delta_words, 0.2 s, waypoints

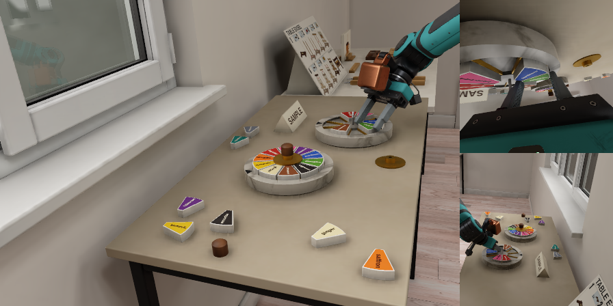R 318 401 1078, -63 68 -37, 51 0 -86, 53. Camera 447, -4 38 92, 99 10 0

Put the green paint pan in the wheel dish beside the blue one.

R down 1 tipaway 0 open 4
